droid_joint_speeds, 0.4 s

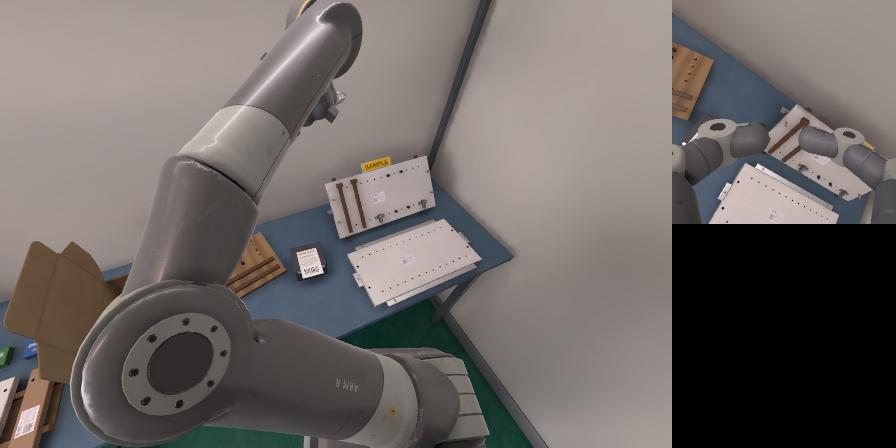R joints -94 49 -117 100 45 90 -16, 596 230 565, 58 24 -78, 72 -59 35, 22, tips 0 -24 158, 30 125 157, 0 22 160, -30 125 157. Torso joints 862. Base. Head -1 50. Camera 18 155 878, 65 -1 -76, -2 -100 0

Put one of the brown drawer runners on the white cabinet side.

[0.00, 0.00, 0.00, 0.00, 0.00, 0.00, 0.00, 0.86, 0.000, 0.000, 0.000, 0.000, 0.000, 0.000, 0.000, 0.000, 0.000, 0.000, 0.000, 0.000, 0.000, 0.000, 0.000, 0.617, 0.00, 0.00]
